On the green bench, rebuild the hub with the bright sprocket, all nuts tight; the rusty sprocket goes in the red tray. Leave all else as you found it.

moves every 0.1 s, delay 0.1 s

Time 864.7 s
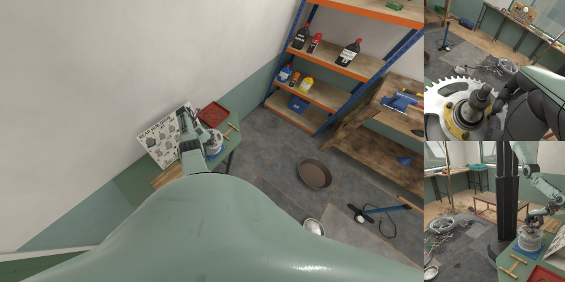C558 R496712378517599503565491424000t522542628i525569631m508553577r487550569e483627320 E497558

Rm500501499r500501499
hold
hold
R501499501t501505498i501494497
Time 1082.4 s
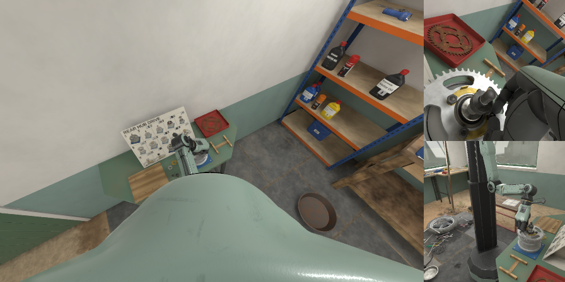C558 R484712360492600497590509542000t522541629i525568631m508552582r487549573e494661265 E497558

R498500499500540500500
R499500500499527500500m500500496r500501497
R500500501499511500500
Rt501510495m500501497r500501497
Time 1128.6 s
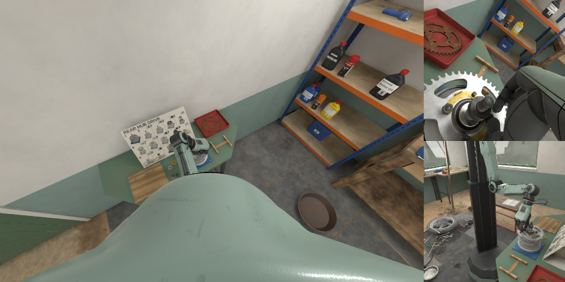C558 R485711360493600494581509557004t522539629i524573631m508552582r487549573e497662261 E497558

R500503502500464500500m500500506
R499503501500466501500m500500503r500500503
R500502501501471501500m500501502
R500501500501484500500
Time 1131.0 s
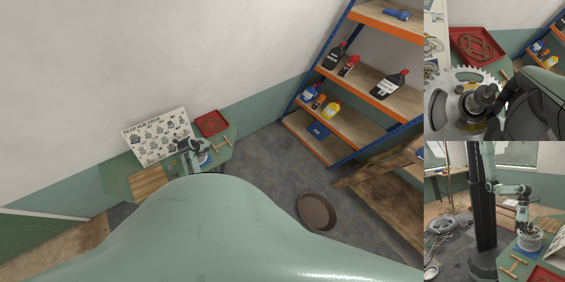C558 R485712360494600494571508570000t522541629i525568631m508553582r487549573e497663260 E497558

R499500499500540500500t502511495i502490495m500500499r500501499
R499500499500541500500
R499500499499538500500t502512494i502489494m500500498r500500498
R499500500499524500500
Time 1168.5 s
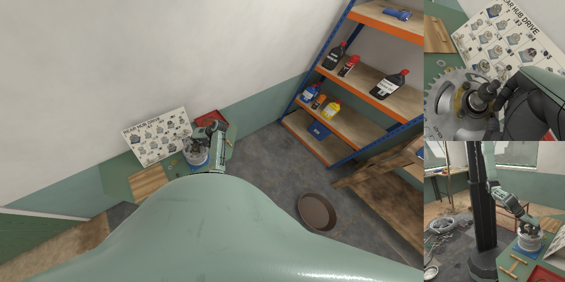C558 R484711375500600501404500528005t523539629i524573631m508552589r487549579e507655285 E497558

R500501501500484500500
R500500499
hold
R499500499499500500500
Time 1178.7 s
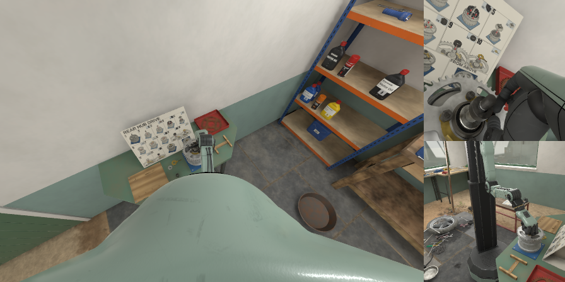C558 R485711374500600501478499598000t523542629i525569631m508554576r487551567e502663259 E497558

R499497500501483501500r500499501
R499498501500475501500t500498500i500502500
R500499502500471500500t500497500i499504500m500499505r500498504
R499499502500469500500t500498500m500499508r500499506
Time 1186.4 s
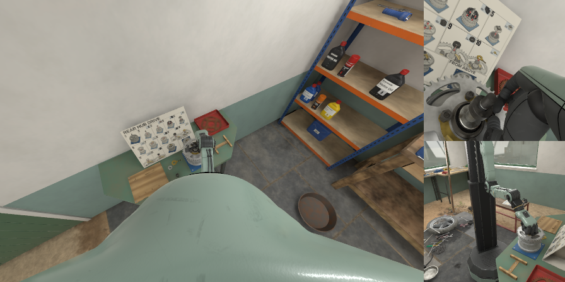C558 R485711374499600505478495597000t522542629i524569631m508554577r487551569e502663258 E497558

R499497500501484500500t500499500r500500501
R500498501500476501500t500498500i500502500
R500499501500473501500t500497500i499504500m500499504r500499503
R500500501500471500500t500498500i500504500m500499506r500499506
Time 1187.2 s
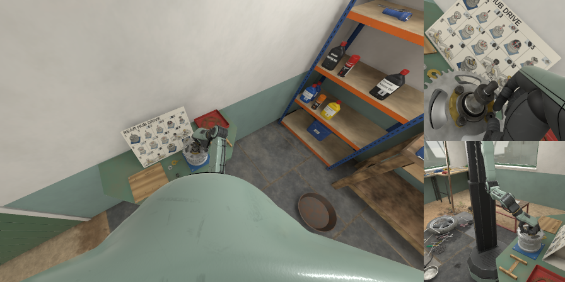C558 R484711375496600504414495551006t522539629i524574631m508553588r487549578e506659276 E497558

R499503501499461500500r500500501
R499501501499474501500
R499500500499490501500
hold
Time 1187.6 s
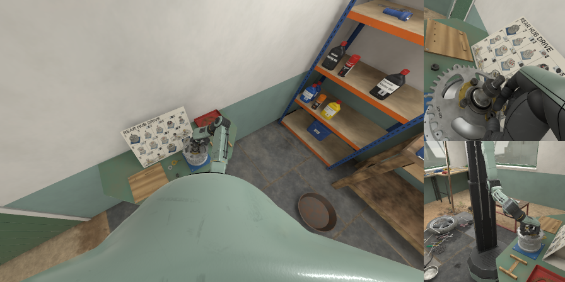C558 R483712375494600501401494514006t522539629i524574631m508553589r487549579e508653289 E497558

hold
hold
hold
Rt500503500i500496500
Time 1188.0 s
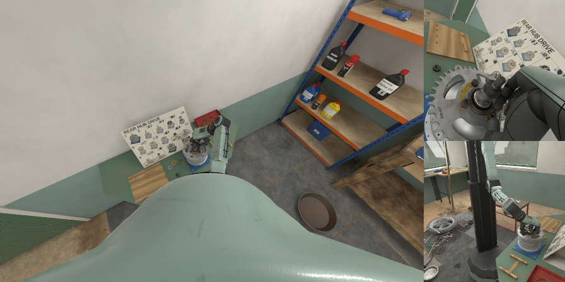C558 R483712375494600501401494514006t522539629i524574631m508553589r487549579e508653290 E497558

R500501500500501499500t500505500i500494500
R500500499500502499500
R500499499500503500500t500504500i500499500
R500500500500507500500t501500499i501497498
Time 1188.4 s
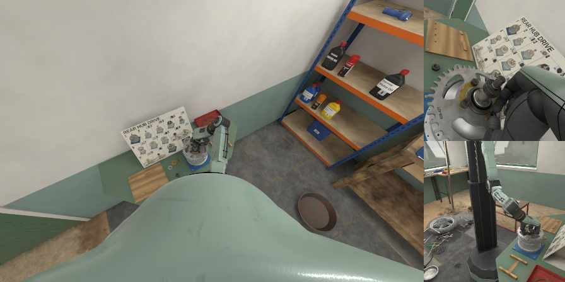C558 R484712375495600501402495517000t522543629i524570632m508553589r487549579e508653289 E497558

R501501500500514500500t501502498i501495497m500500498r500500498
R501501500500525500500m500500496r500500497
R501501499500535500500t501504498i501494498r500500496
R502500498501538500500i501494498m500500496r500500496
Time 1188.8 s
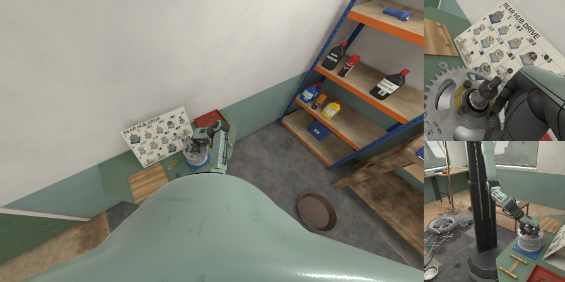C558 R484712375496600502414495551000t522542629i524569631m508553586r487549576e506658277 E497558

R502500498501536500500t501506497m500500496r500500497
R501501498500533500500i501493497m500500496r500501497
R501501499500531500500t500507497i501493496m500500496r500501497
R501501499501529500500t501507497i502492496
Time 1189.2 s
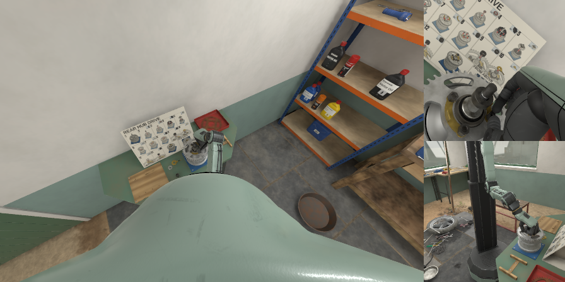C558 R485712375497600504450495587000t522542629i524569631m508553581r487550572e503662263 E497558

R500501499501527499500t501508496m500501497r500501498
R500501499500521499500t501509496i502491495r500501498
R499501500500510500500
Rm500500498r500501498
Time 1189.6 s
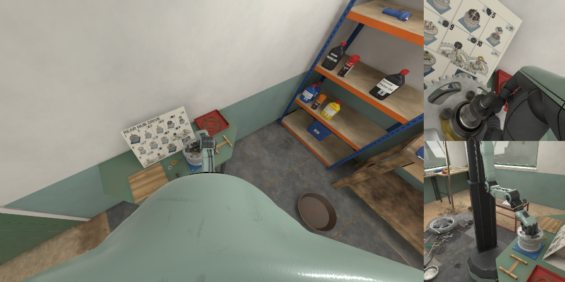C558 R485712374499600505478495597000t522542629i525569631m508554578r487551570e502663258 E497558

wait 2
R499500500
Rt501508496r500500499
R499500500501500500500t500504498i500496498
R499498499t500499500i500501500r500500501
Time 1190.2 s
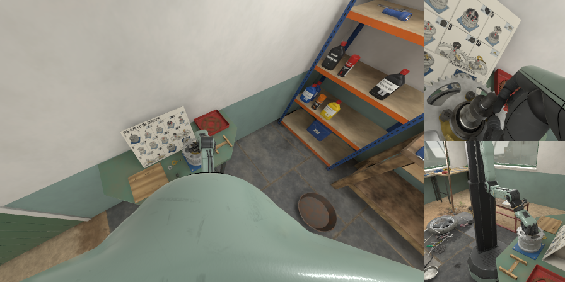C558 R485712374499600506478494597000t522542629i525569631m508554576r487551567e502663257 E497558

R499498500501492500500r500500501
R499498501501481500500t500498500
R500498501501475500500t500497500i500503500m500499503r500499502
R502498501500472500500i499504500m500499507r500498506
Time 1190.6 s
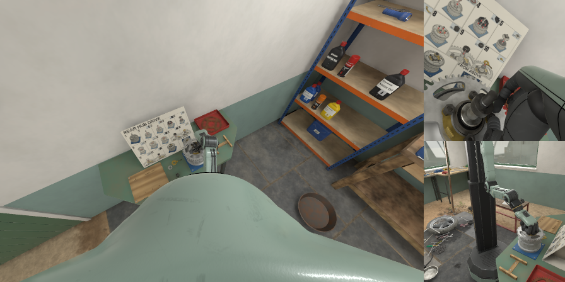C558 R484711375498600507455493589003t522540629i525570631m508553577r487551569e503663260 E497558

R501500501499470501500t500499500m500498509r500499506
R500500502499469501500m500500507r500499507
R499500502500468500500i500500499m500500506r500499505
R499501501500464500500i500500499r500499504
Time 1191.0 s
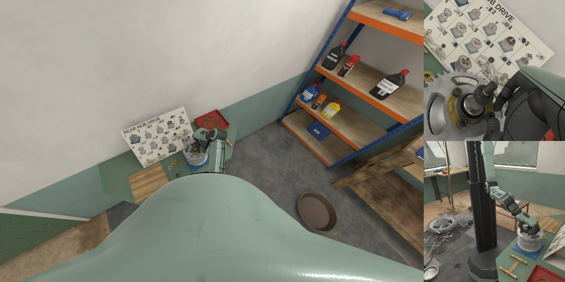C558 R484711375495600505420493559005t522539629i524573631m508552587r487549577e506660273 E497558

R499503501499461500500
R499503501499464500500
R500501501499479500500
R500500500499493500500
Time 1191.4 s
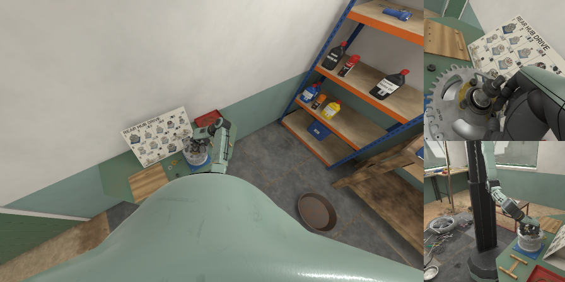C558 R484712375493600502401493515005t522539629i524574630m508552589r487549579e508653288 E497558

hold
hold
hold
hold
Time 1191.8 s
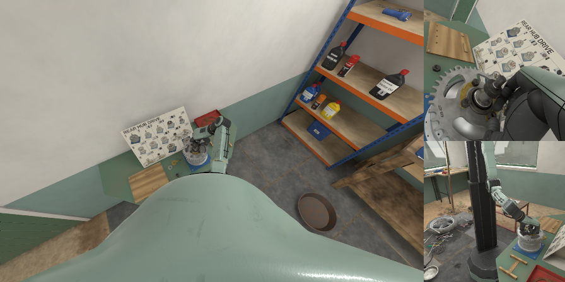C558 R484712375493600502401493514005t522539629i524574630m508552589r487549579e508653290 E497558

Rt500504500i500497500
R500500500500501500500t500505500i500495500
R500499499500502500500
R500499499500503500500t500503500i501495500m499500501
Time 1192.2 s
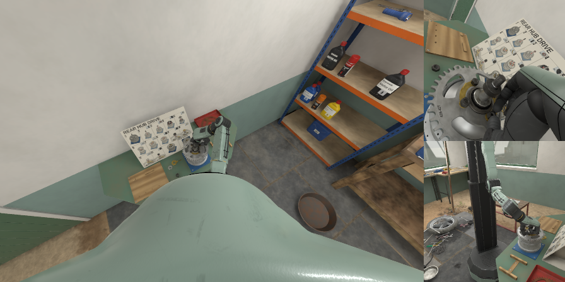C558 R484712375493600502401493516000t522543629i524570631m508552589r487549579e508653289 E497558

R500500500500508500500t500500499i500498499m499500500
R501501500500514500500t501503497i501496497m500500497r500500498
R501501499500525500500t501504497i501496497m500500496r500500496
R502501499500535500500t501506497i501494497m500500496
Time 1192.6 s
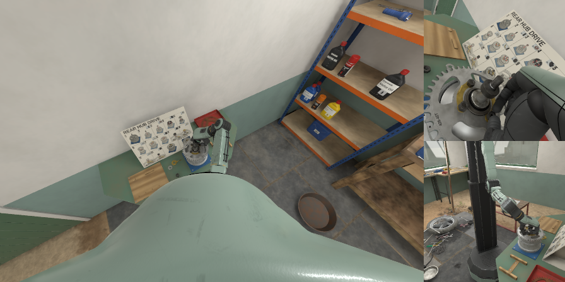C558 R484712375494600503408493538000t522543628i524570630m508552587r487549577e507657281 E497558

R502500498500537500500i501493497m500500496r500500497
R501500498501536500500t501507497m500500496r500500497
R501500499501534500500t501508497i502492496m500500496r500500497
R501500499500530500500m500500496r500501497
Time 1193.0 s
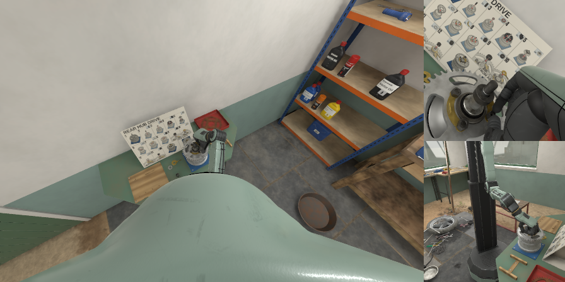C558 R485712375496600505441493580000t522543628i524570631m508552581r487549573e504662265 E497558

R500500499500528500500t501509496i501491495m500500497r500501497
R500501499501527499500m500501497r500501497
R499500499501521499500
R499500500501510500500m500501498r500501498
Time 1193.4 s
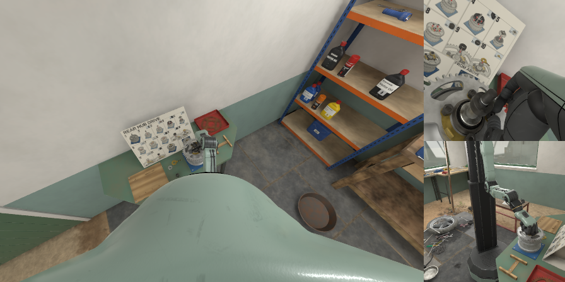C558 R485712374499600507476493597000t522543629i524570631m508553578r487550569e502663257 E497558

hold
hold
R499499500t501507497i501492496r500501499
R499498500500498500500t501503499i501497499
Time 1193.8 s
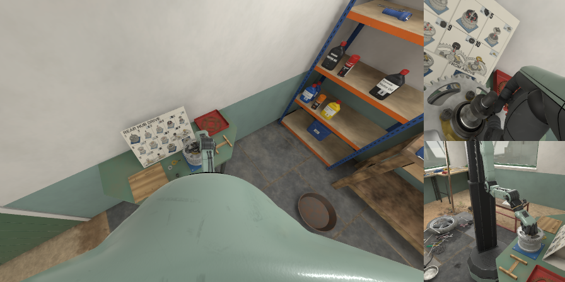C558 R485712374498600507478492597000t522543629i524570631m508554576r487551568e502663256 E497558

R499498501500489500500t500499500i500501500r500500501
R499497501500479500500r500499501
R500497501500474500500t500499500
R500499501500471500500t500498500i500502500m500500502r500499501
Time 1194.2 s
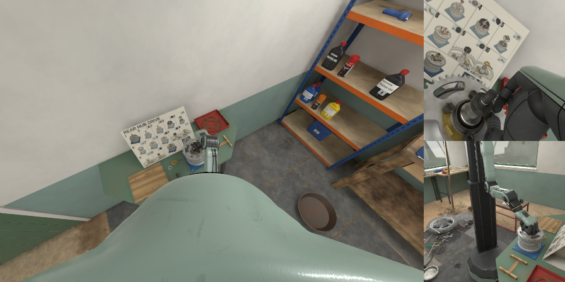C558 R484710375497600507453492588001t522542629i524571631m508554576r487551569e503663261 E497558

R500501501500469500500t500497500i499503500m500499506r500498505
R500501502500468501500m500500507r500499506
R500500502499467501500m500500507r500499507
R500502501499464500500m500500503r500500506
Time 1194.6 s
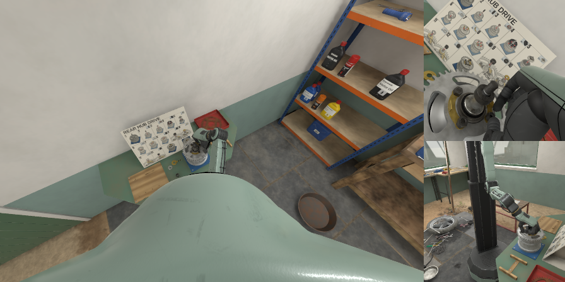C558 R484711375494600505417492555005t522539629i524574631m508553584r487549575e506659274 E497558

R499503501499461500500i500500499m500500503
R499502501499467500500m500500503
R500501500499483500500r500500501
Rm500500502
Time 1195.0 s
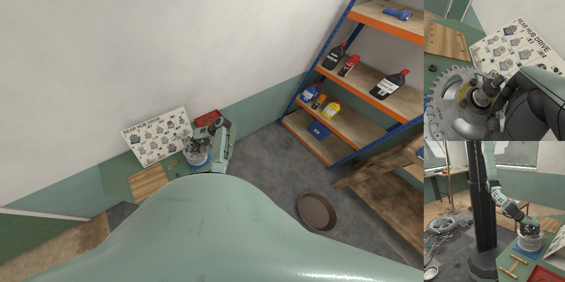C558 R484712375492600502401492514005t522539629i524574630m508553587r487549579e509653289 E497558

Rm500500502
R499499499
Rt500503500i500497500
R500501501500501500500t500505500i500495500
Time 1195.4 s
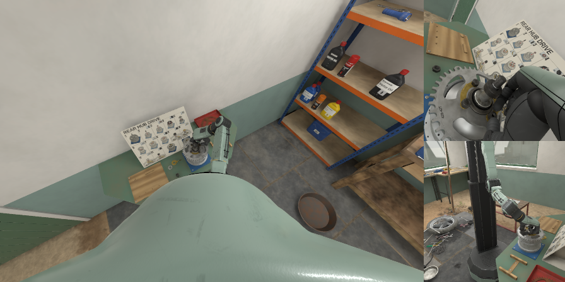C558 R483712375492600501401492514004t522540629i524573630m508553589r487549579e508653290 E497558

R500500501500502500500
R500500500500502500500t500503500i500495500
R500500499500504500500t500500499i500499499
R501500499500509500500t501502498i501496498m500500498r500500498
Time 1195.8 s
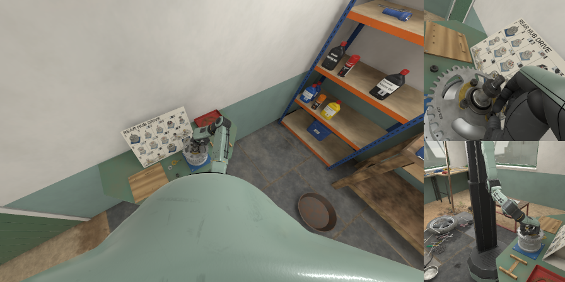C558 R483712375492600502402492518000t522543629i524570631m508553589r487549579e508654289 E497558

R501501499500518500500t501503497i501496497m500500496r500500496
R502500499500530500500t501505498i501494497
R502500498500537500500i501494497m500500496r500500497
R502500498501537500500t501506498i501493497m500500496r500500497
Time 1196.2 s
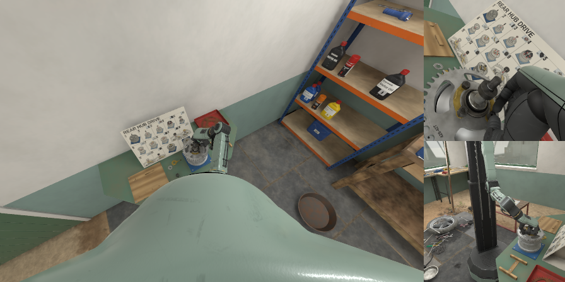C558 R484712375494600504417493556000t522543628i524570631m508553585r487549575e506659275 E497558

R501500499501534500500t501507497i501492496m500500496r500500497
R501500499500531500500m500500496r500500497
R501500499500528500500t501508496i502491495m500500496r500501497
R500500499501527499500
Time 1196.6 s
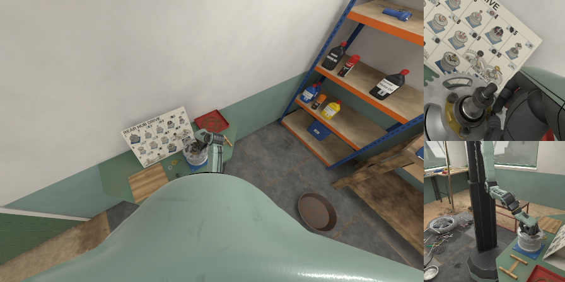C558 R485712374496600506453493588000t522543628i524570631m508553579r487549571e504662261 E497558

R500500499501526499500m500501497r500501497
R500500500501518500500
R499500500500508500500
Rt501507497i501492496m500500499r499502499
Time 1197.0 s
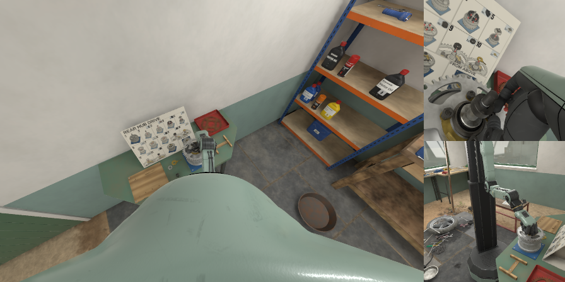C558 R485712374499600508478492597000t522543628i525570631m508554577r487550568e502663256 E497558

Rt501506497i501493496
Rt501507497i501492496r500501499
Rt501506497i501493496
Rt501503499i501497499
R500498500t500499500i500500499
R499497500500493500500i500501500r500500501
